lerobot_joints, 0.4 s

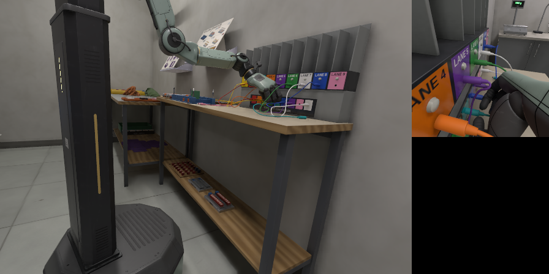R joints 22 15 74 -41 -64 109, 613 -346 898, 49 -18 -85, -34 -94 0, 8, tips 23 36 129, 24 74 130, 8 52 88, -13 48 80. Torso joints 792. Base. Camera -313 -826 934, 69 69 -23, 72 -69 7
{"j1.pos": 22.4, "j2.pos": 15.3, "j3.pos": 74.3, "j4.pos": -40.6, "j5.pos": -63.5, "j6.pos": 108.6, "grip.pos": 7, "thumb_x.pos": 23.3, "thumb_y.pos": 36.3, "thumb_z.pos": 128.7, "index_x.pos": 23.9, "index_y.pos": 74.2, "index_z.pos": 130.4, "middle_x.pos": 8.3, "middle_y.pos": 52.2, "middle_z.pos": 87.8, "ring_x.pos": -13.5, "ring_y.pos": 48.4, "ring_z.pos": 79.7, "t1.pos": 791.7, "forward.pos": 0.0, "left.pos": 0.0, "turn_left.pos": 0.0}

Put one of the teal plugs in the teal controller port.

{"j1.pos": 22.3, "j2.pos": 11.6, "j3.pos": 80.2, "j4.pos": -40.0, "j5.pos": -64.3, "j6.pos": 106.6, "grip.pos": 12, "thumb_x.pos": 24.5, "thumb_y.pos": 31.1, "thumb_z.pos": 130.0, "index_x.pos": 22.9, "index_y.pos": 77.0, "index_z.pos": 130.3, "middle_x.pos": 8.3, "middle_y.pos": 52.1, "middle_z.pos": 89.9, "ring_x.pos": -13.5, "ring_y.pos": 48.3, "ring_z.pos": 79.1, "t1.pos": 791.6, "forward.pos": -0.1, "left.pos": 0.0, "turn_left.pos": 0.0}
